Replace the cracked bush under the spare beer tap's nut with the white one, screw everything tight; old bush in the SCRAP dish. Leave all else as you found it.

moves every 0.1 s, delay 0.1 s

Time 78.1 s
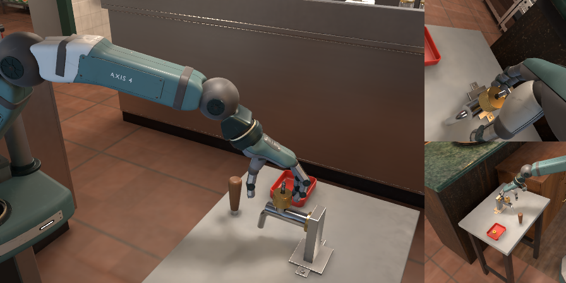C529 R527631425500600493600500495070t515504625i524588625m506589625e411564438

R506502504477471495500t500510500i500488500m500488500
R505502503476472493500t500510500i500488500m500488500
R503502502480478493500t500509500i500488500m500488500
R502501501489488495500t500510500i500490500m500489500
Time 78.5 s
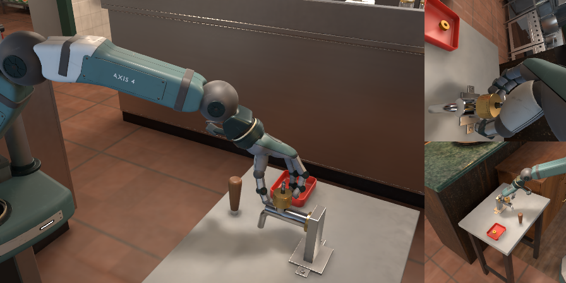C529 R530631425514592464593500536043t515516625i524573625m506575625e411563439

Rt500510500i500501500m500498500
Rt501504499i499497499m500498499
Rt501516496i499491498m500493497
Rt502527491i498483495m499485494
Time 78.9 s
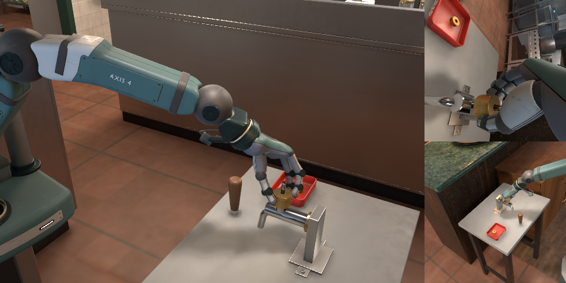C529 R531631425522587457589500546033t515521625i524569626m506569626e409562440

R500500500t503532488i498482494m499484493
Rt503534488i497481494m499483493
hold
R500499500502502501500
R501499499507507503500
R501499498510511505500
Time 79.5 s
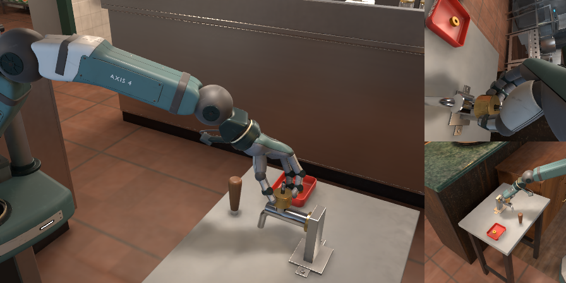C529 R531632425521588458590500545030t515522624i524566625m505567625e410563440

R502499497512513505500
R501499497512514504500
R501498496512514504500
R501499496511514503500t508533489i498484495m500485495
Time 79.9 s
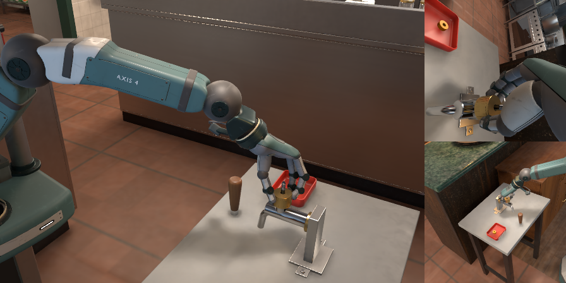C529 R531632425509595469596500529029t511522624i524565625m505566624e413565439

R501499496511515502500t510531490i498485495m500486495
R500498495511515502500t511529491i497487496m500487496
R500499495511516501500t512527492
R500499496511516501500t513526493i497488496m500488496
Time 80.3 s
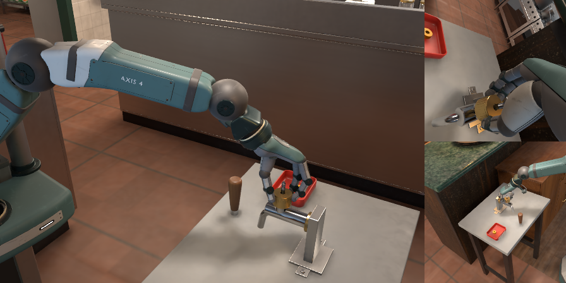C529 R531632425502599484600500509028t508522624i525564625m506567625e415567438

R499499495511516500500t513525493
R499500495511516499500t514524493i497488496m500488496
R499500496511516499500
R499500496511516498500t515526493i497487496
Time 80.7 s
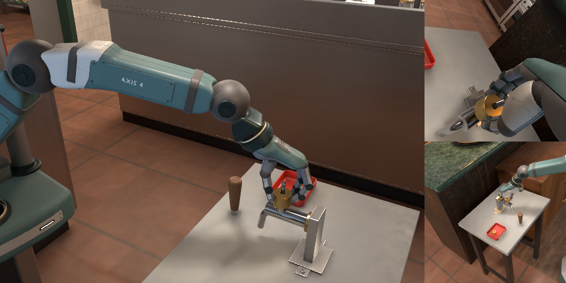C529 R531632425500600499599500488029t508522624i525565625m507567625e415567437

R498500496511516498500t516530491i497485495m498485495
R498500496511516497500t518531490i497485495m498485494
R498500496511515497500t519531490m498484494
R497500496511515496500
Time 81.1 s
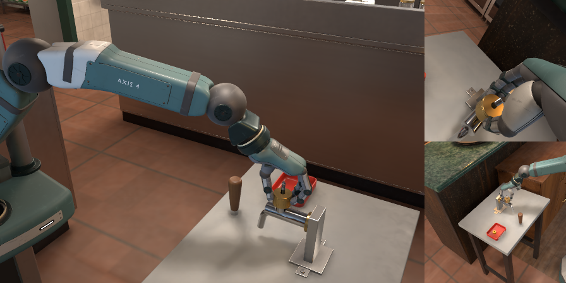C529 R531632424505599513594500467029t507523623i524565625m506568625e414566437

R497501497511515495500t521530490i497484494
R497501496511515494500t515529490
R497501496511515493500
R496501496509512494500t501527491i497484494m500482493
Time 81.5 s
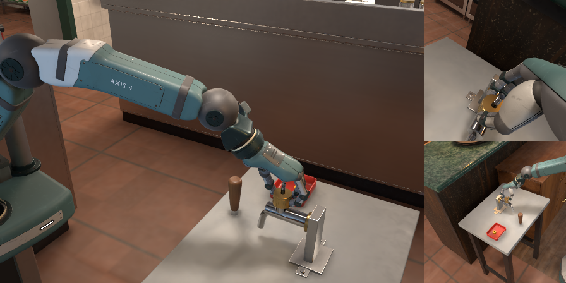C529 R531632425516595526586500449025t523526624i524564625m505568625e411564437

R495500495506507497500t494522493m500482493
R495500495502503500500t492520494
Rt491519493m501482493
Rt491521493i498489496m501486495
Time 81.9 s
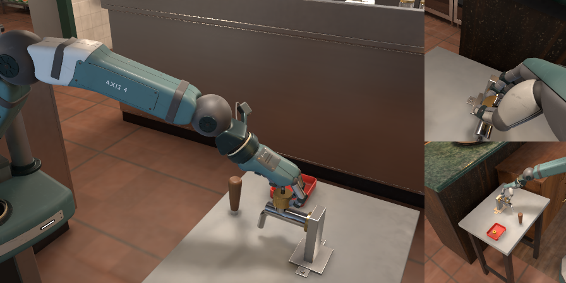C529 R532632425524592531580499440020t528530623i524562625m505567625e409562437

R498499499500500500500 B500500500
hold
hold
hold
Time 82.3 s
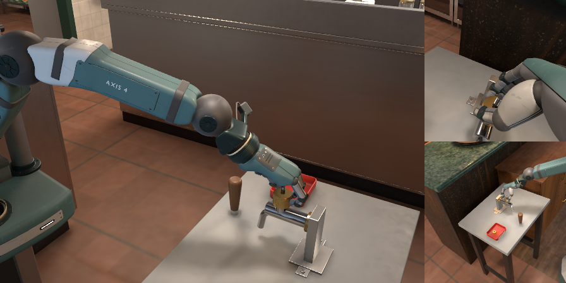C529 R532632425524592531580499440020t527529623i524561625m506567625e409563437

R499499499
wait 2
Rt492521493i498491497
Rt495516495i499493498m500490497
R496500497499499501500t498506499i500498499m500497499
R495500496499499502500t500499500i500501500m500501500
R495500496t499497500i500503500m500503500
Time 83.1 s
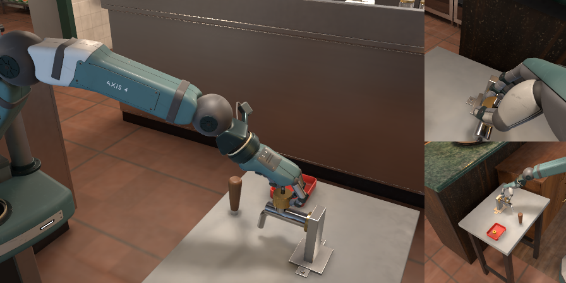C529 R532631424524592531580499440021t528528623i524561625m505567625e410563437

Rt498495500i499503500m500504500
Rt491483501i500518500m500517500
Rt488480500i500522499m500515500
Rt487485500i499518499m501510500
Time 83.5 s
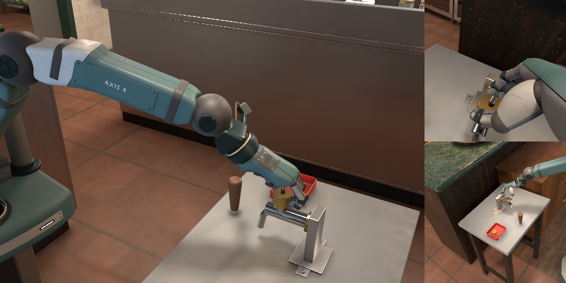C529 R531632423522593531580500440037t527520624i524570626m506574625e409563436

Rt493496500i499505500
R500501501t497502500
R500501503
R500500502
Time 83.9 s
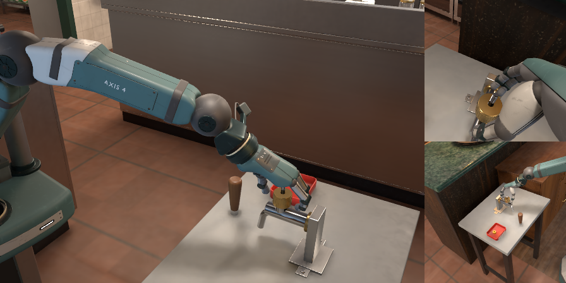C529 R531632423522593530580500441062t515508624i523586625m507584625e409563436

Ri500499500
hold
hold
R500489500497496501500t500496500i500504500m500504500
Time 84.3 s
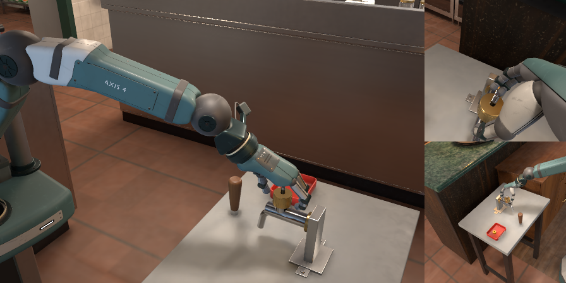C529 R531632424522593531581500441060t515509624i523584626m507584625e409563437

R500478501494493501500
R499470501492492498500
R498470503492492495500
R494475508491491493500
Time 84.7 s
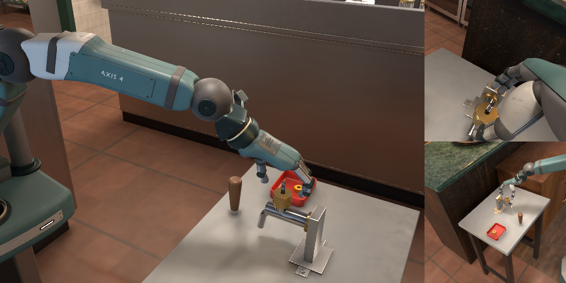C529 R531623424521595525586495449068t515505624i523588626m507588625e408561437

R488483514491490493500
R482493522490489492500
R477502528491488493500
R474509533491488497500
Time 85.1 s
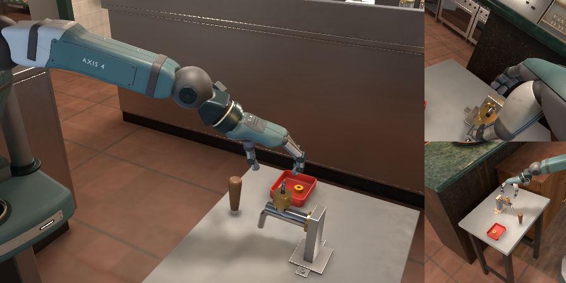C529 R525617430528595515591479463068t515505624i523588626m507588625e399556439

R473515535492488502500
R475519535493488507500
R477522533493488511500
R481523528493488512500
